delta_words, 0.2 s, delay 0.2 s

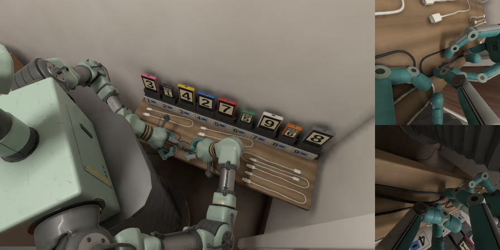R -24 892 354, -57 77 27, -70 -63 33, 31, tips 0 29 103, 18 10 147, -18 10 147. L -76 892 375, 77 62 -14, 61 -79 -11, 9, tips 0 0 147, 16 -9 109, -17 -10 108. Base. Camera 1705, -4 88 48, 100 5 0

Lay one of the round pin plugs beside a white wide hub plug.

R right 0 close 11t500500499i491495498m509495498 L right 0t500500499i500500500m500500500 B500500500
